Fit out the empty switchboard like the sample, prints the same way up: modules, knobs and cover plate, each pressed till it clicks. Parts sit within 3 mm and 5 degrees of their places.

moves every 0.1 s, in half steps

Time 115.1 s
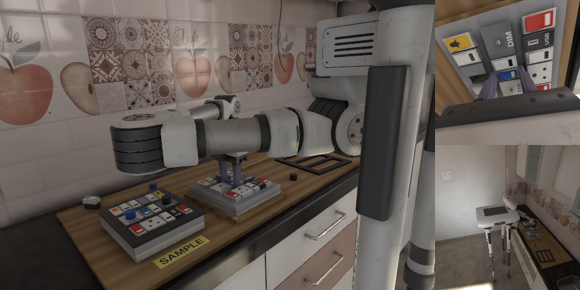C516 R506583442499600500565501424044e468526360

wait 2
R500512500
R500502500499500497510
R502500501499500497508
hold
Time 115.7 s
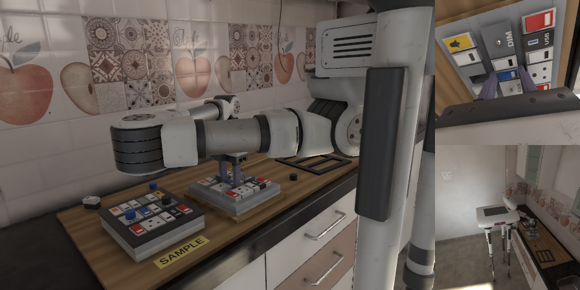C516 R506583442500600500565500424044e469526360

hold
hold
R500500500500500500500
R498496499
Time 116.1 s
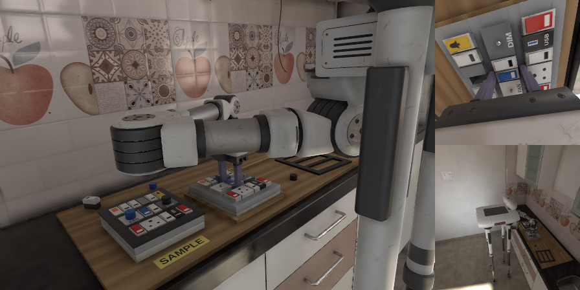C516 R506583442500600500565500424052e468526360

R498480499
R494460499500498500505
R471440500500496500500
R441432499500490500500e506476477
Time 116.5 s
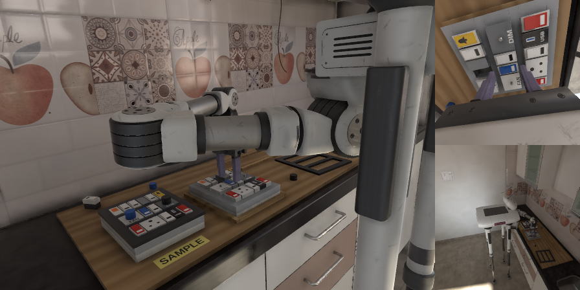C516 R504576442500600500566500425052e469522359

R404450498500484500500
R377476499500480500500
R360496498500478500500
R358502497500478500500
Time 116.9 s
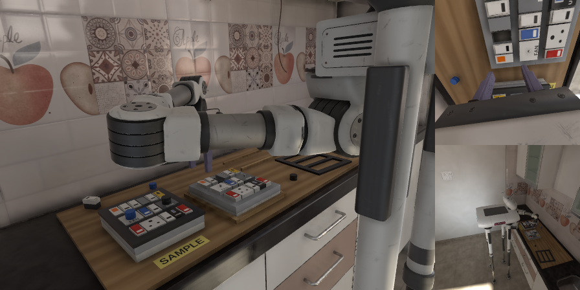C516 R484569441500600500574500433057e470520352

R358502497499478502500
R360502498499478502500
R358502499499478502500
R358504499499478502500
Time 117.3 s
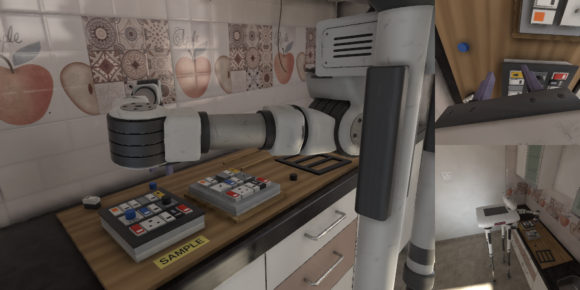C516 R452568441501600500585499447057e470520353

R358504499499478502500
R359504499499478502500
R359502499499478502500
R361506500499478502500
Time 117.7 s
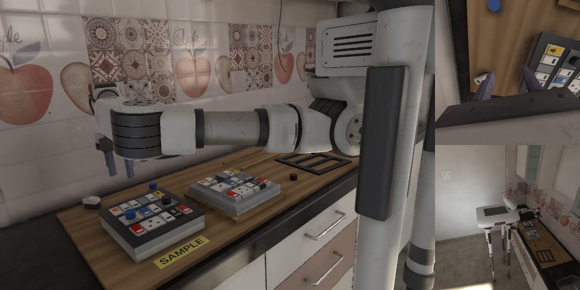C516 R423569440501600500592499461057e468520364

R373522499501480503500
R393540499501482503500
R432550500
R471548502498496504500
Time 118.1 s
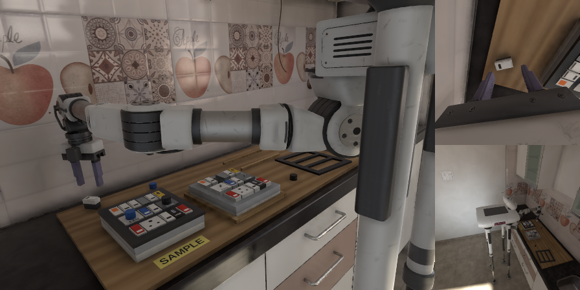C516 R402575440502600501596499472057e467523379

R494530504
R499512502
hold
hold
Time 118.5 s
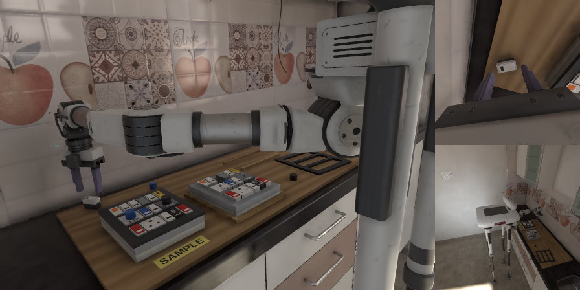C516 R401579440500600500596500473057e467524379

R499516502
R498530504
R498540504
R499534502500500500473
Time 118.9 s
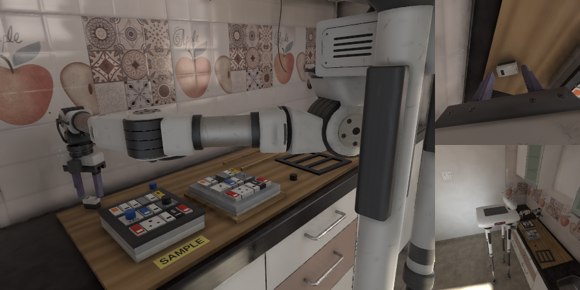C516 R400584441500600500596500473057e467527380

R500520500
R500508500
hold
hold
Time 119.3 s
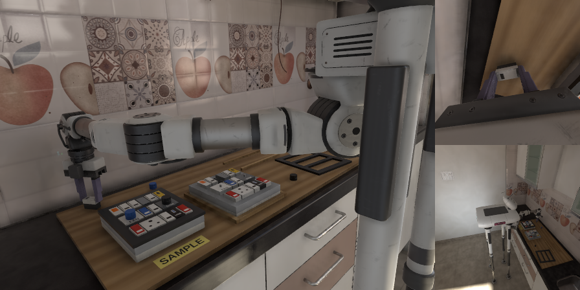C516 R400586441500600500596500473045e467528380

hold
R500496500
R500482500
R500462500
R500430500
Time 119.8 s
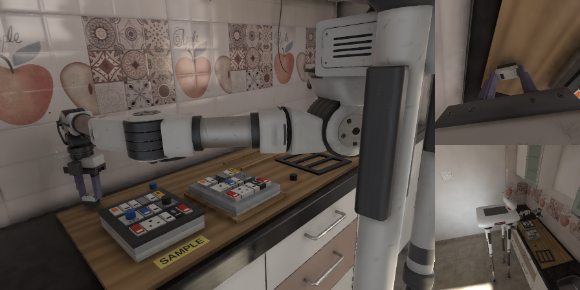C516 R400583441500600500596500473044e467526380

R508408502500494500500
R543412507500466500500
R583438512500434500500e503474440
R608468514500416500500e503492431
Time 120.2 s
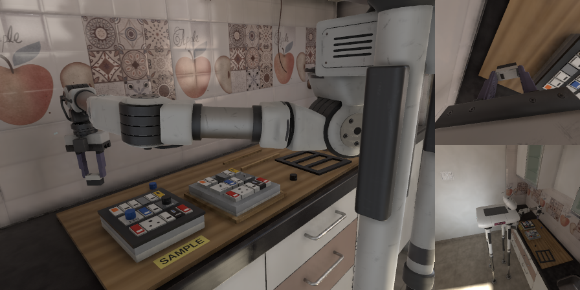C516 R409567442499600500600501495044e467518374

R618488517500410500500
R620500516499408497500
R620502516501406498500
R620500516501406498500
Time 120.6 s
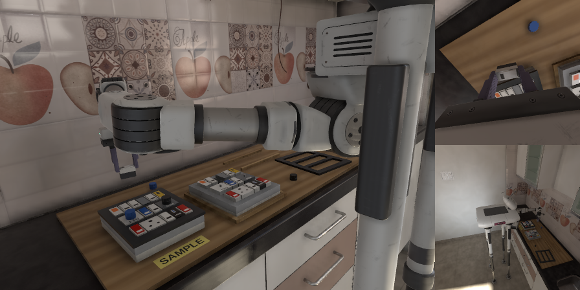C516 R433565445499600500583501556044e468518363

R621500518500406500500
R620500517500406500500
R620500517500406500500
R620500516501406498500
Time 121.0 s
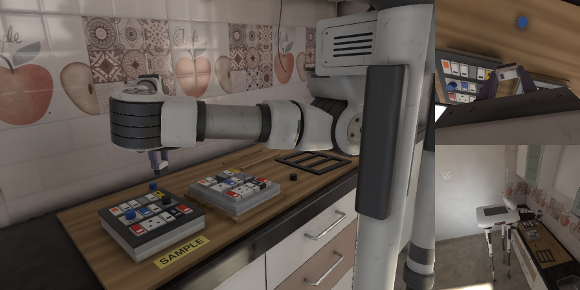C516 R457565448499600500531500595044e469515359

R620500516501406498500
R620500517501408498500
R620502517501408498500
R610516515498414499500
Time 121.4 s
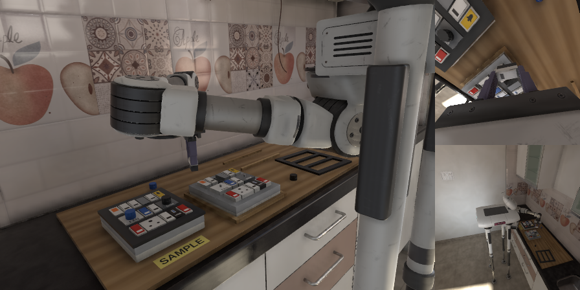C516 R481565451499600500467499594044e470509362

R595530513498426499500
R562538509500452500500
R529538504501476498500
R508526502501492498500
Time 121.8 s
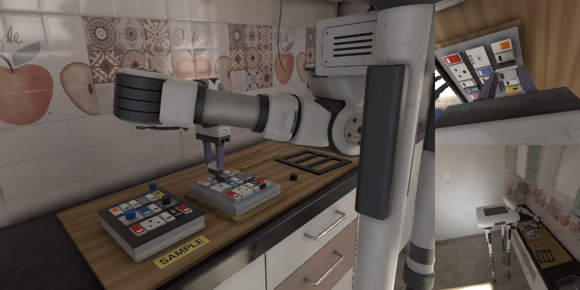C516 R495572453500600500435500576044e470508367

hold
hold
hold
R500510500e497514501
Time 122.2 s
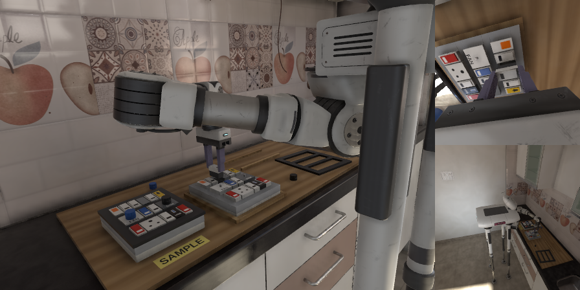C516 R495574453500600500435500576044e469508367

R500520500
R502528501
R502526501
R500526500
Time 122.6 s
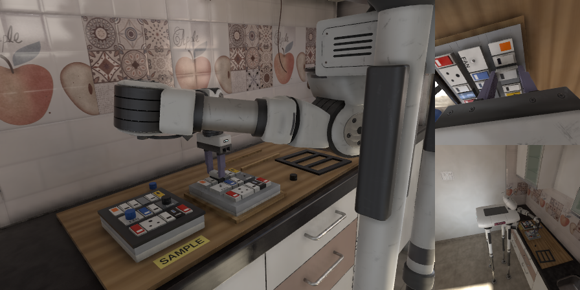C516 R495578453500600500434500575044e469512368

R500526500
R500526500
R500528500
R502530501
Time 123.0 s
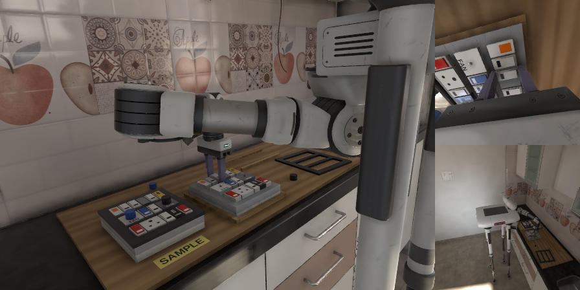C516 R495582453500600500435500576044e468513368

R502536501
hold
R500528500
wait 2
R502514501
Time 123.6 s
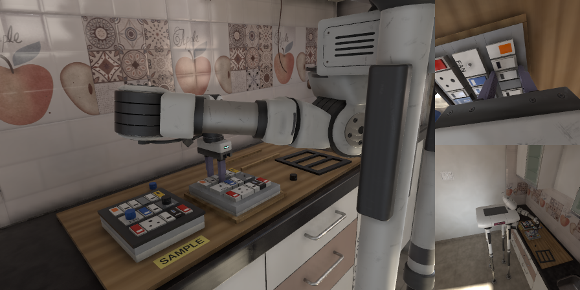C516 R495583453500600501435499576044e468514368

R502502501498500499510
R502500501498500499508
hold
R500500500
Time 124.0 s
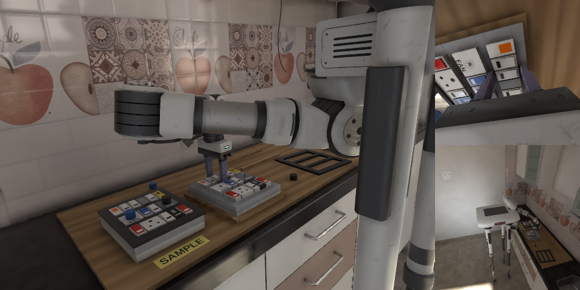C516 R496583453500600500435500576054e468514368

R498496499
R498482499
R495464502500502500488
R477442507500514500500
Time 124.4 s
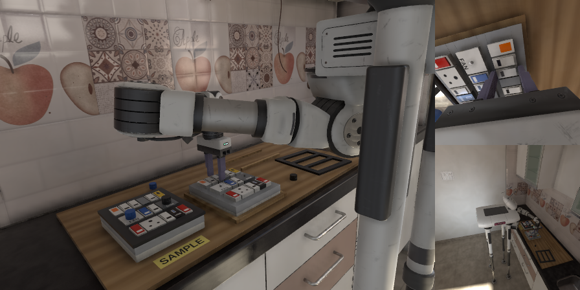C516 R495579453500600500435500576040e469512368

R449432514500532500500
R414450524500554500500
R387478534500572500500
R374496539500582500500
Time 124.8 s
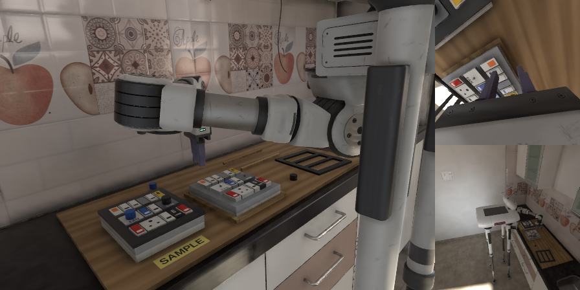C516 R480569458500600500464500593040e469510368

R371502537500584500500
R371504537500584500500
R373508536500582500500
R386526533502574501500
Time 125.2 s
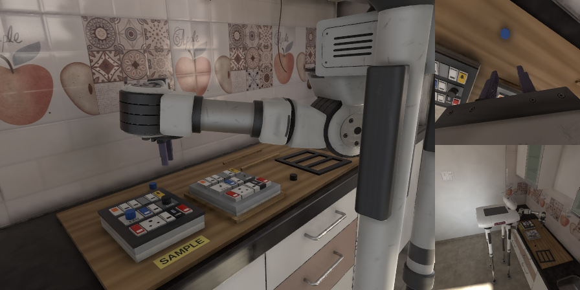C516 R457569465501600500515500599040e468515377

R406542527502562501500
R443552518501538503500
R476546509501516503500
R497530503
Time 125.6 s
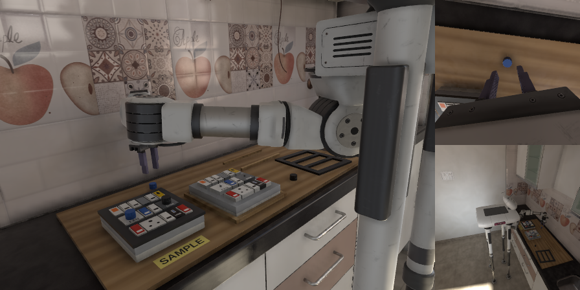C516 R440577469501600500549500587040e467520384

hold
hold
R500500500
R500502500500502500500
R500508500500512500500
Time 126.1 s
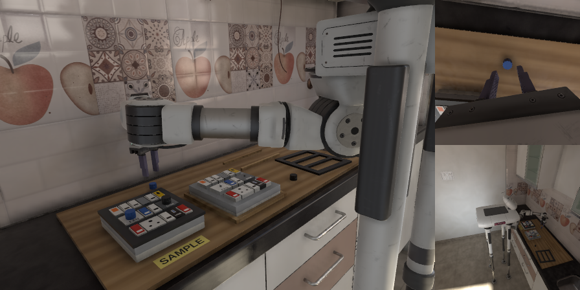C516 R440579470500600500550500587040e467521384

R499518502500522500500
R499536502500526500500e498528504
R500548500500524500500
R500548500500514500500
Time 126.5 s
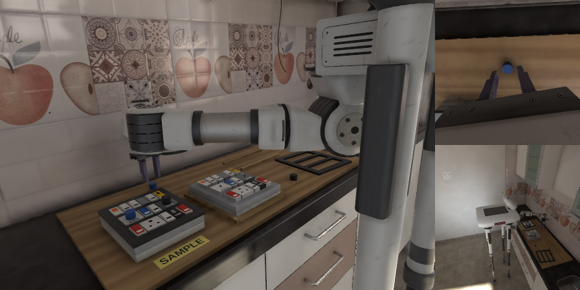C516 R440585470500600500563500577040e467525384

R500538500500506500470
R500522500
R500508500
hold
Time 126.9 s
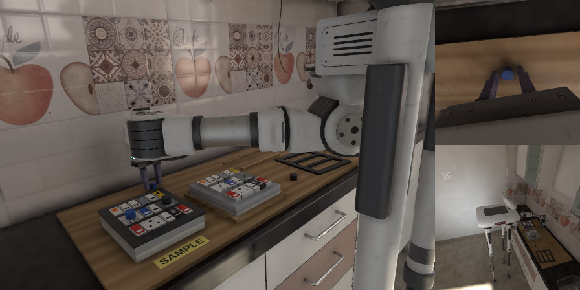C516 R440591470500600500566500576040e467528384

hold
hold
R500498500
R500484500
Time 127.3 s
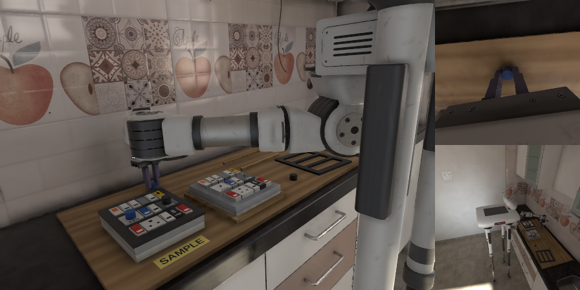C516 R440590470500600500565500576024e467528384

R500464500
R500436500
R503412497500498500500
R521402488500496500500
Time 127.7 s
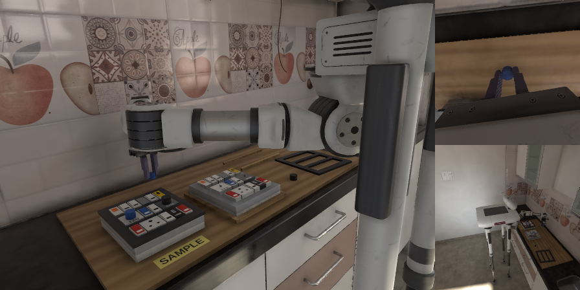C516 R440579470500600500565500576024e467522384

R545410474500492500500
R573440456500486500500
R594472444498482499500
R606492436498480499500
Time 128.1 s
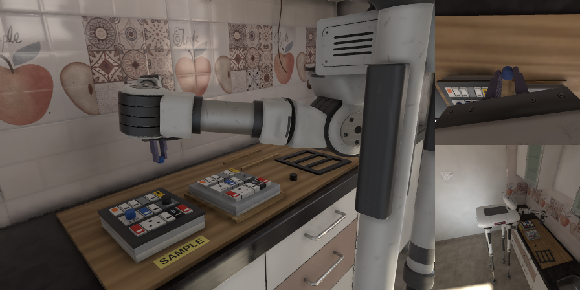C516 R454566462499600500558500581024e468514373

R611498436499480497500
R611500434501480498500
R611500434501480498500
R611502436499480497500e512498444
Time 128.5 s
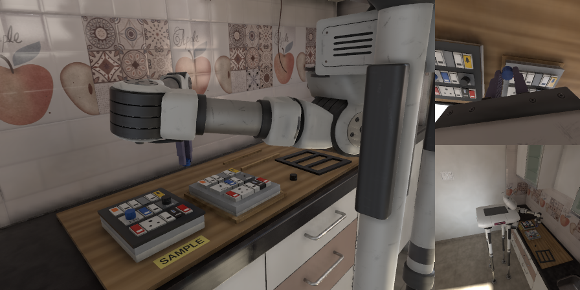C516 R476565448499600501546500589024e470511358

R608506437499480497500
R597520443498482499500
R581534453498484499500
R550542472499490497500
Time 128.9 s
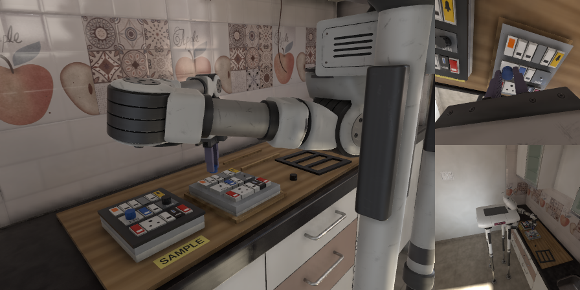C516 R496569437499600500535501594024e472511350

R523540488501496498500
R505524498
hold
hold
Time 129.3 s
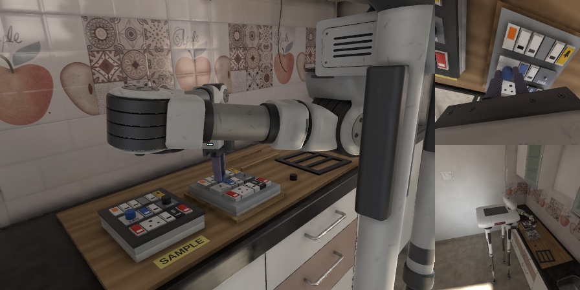C516 R499574435500600500533500594024e472513349

R500510500
R499520502
R499524502
R500522500
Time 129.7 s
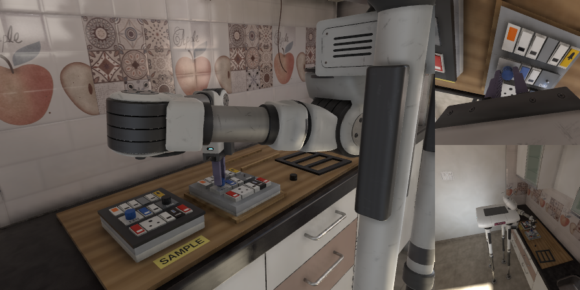C516 R498578435500600500533500594024e472515349

R500520500
R500520500
R500526500
R500532500
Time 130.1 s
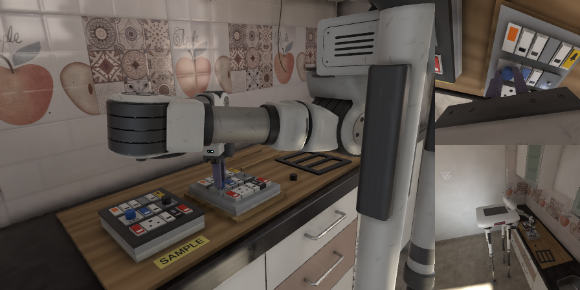C516 R498579435500600500533500594024e472516349

R502532501
hold
hold
hold
R502514501
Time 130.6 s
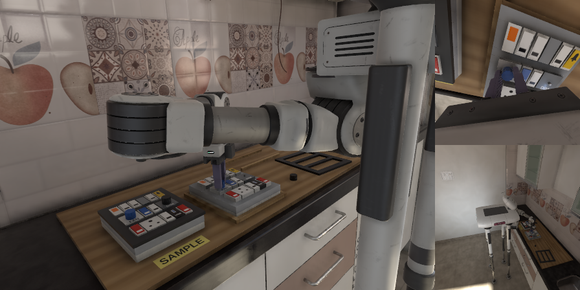C516 R498580435499600501533500594024e472516350

R502504501499500497510
R502500501
hold
hold
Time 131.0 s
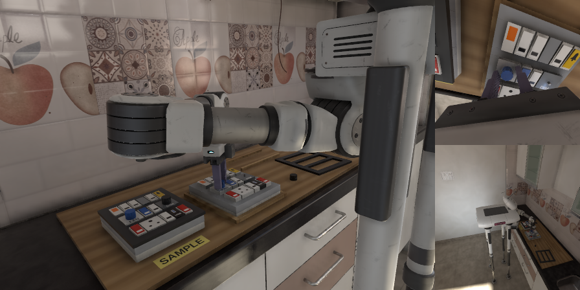C516 R499580435500600500533500594034e472516350

R500498500
R500484500
R504468502500500500506
R525454513500502500500
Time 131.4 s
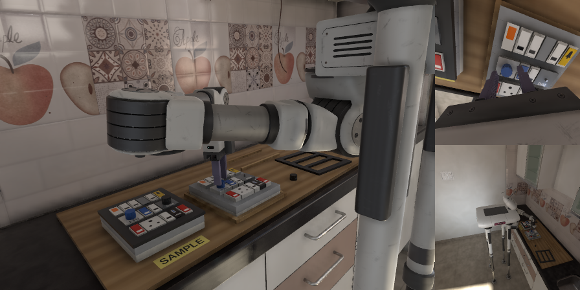C516 R499575436500600500533500594040e472514349

R553450529500504500500e491474553
R583464545500508500500e485476586
R603484554500510500500e484478612
R612496558500510500500e489480629
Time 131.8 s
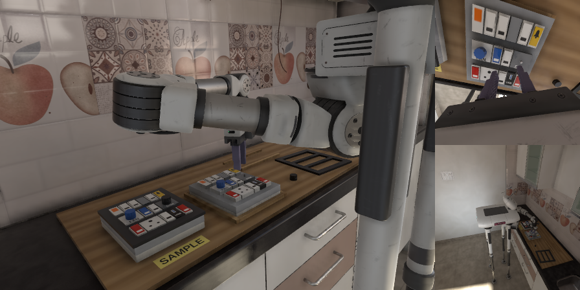C516 R517569445500600500538500592040e470509365

R614500559500510500500e498482638
R612500558500510500500
R612500558500510500500
R612502558500510500500
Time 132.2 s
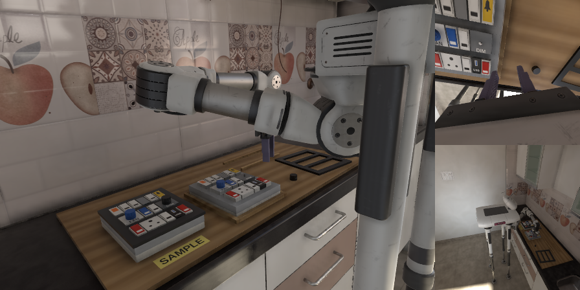C516 R540569457499600500545501589040e472505394

R608508556501510498500
R596524550501510498500
R577542539e542522596
R545548523500504500500
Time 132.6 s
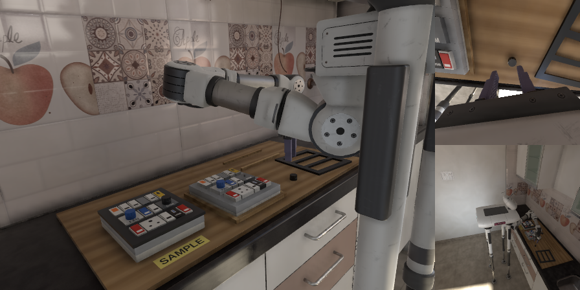C516 R557574466500600500549500587040e481505419

R516542508
R499522502
R500508500
hold
hold
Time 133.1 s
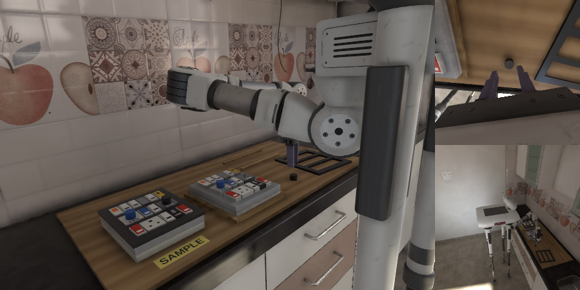C516 R559579467500600500550501587040e482508422

R501512503
R504528506500502500500
R505542504
R504550502500502500500
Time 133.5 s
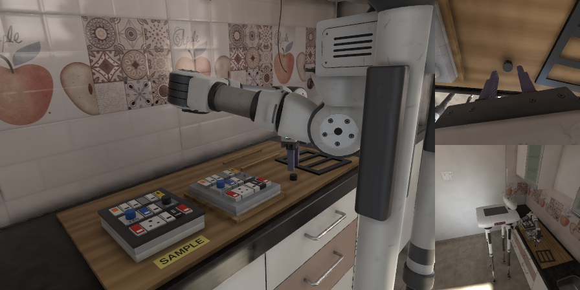C516 R560584468500600499551501586040e483510424

R500544500
R500534500502500501470
R500518500
hold
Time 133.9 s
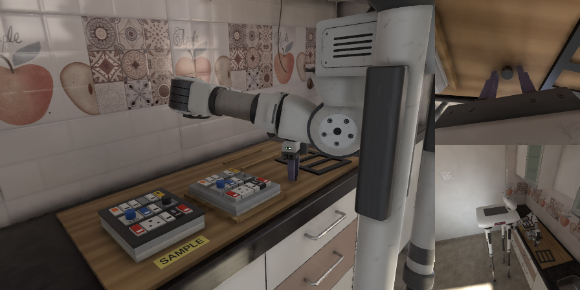C516 R560591468500600500551500586036e483513426

hold
hold
hold
R500498500
R500482500
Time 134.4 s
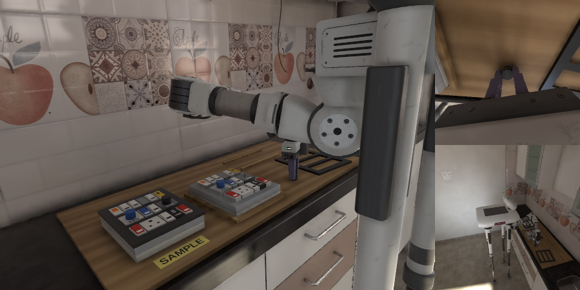C516 R560591468500600500551500586024e483513425

R499462502
R499430502
R496408500
R472400489498496499500
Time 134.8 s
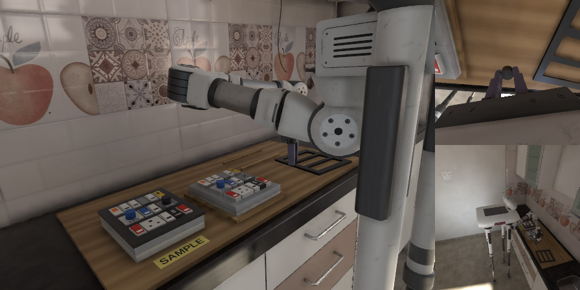C516 R559576468500600501551500586024e483507423

R444410479498492499500e468468426
R410442465501488498500
R388476457500486500500
R377496452498484499500
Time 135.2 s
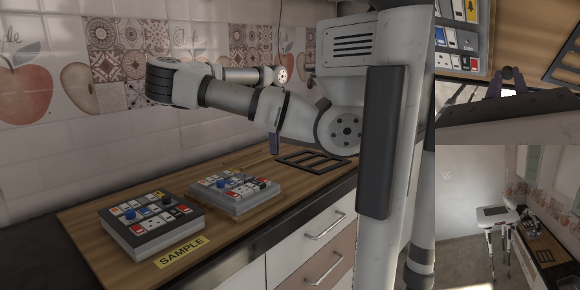C516 R540566460500600500543500590024e474503403

R378504453498482499500
R389520458499484502500e476526384
R407534464499486502500
R442542478
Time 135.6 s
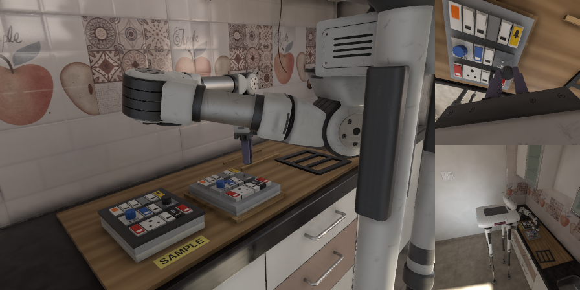C516 R519570452501600500533500594024e469508379

R474540490
R495526497
R500510500
hold
hold
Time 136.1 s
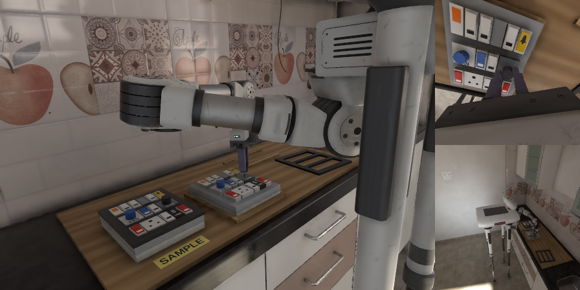C516 R517575452500600500533500594024e469510376

R500510500
R500520500
R502526501
R502524501
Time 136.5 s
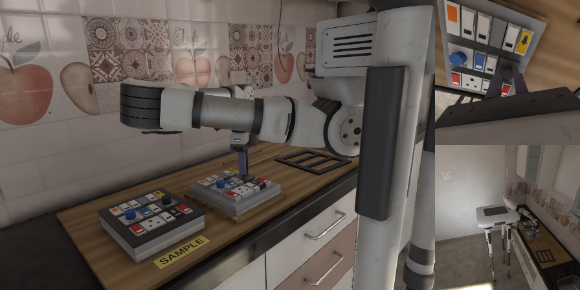C516 R517578452500600500533500594024e468512377

R500526500
R500522500
R499522502
hold
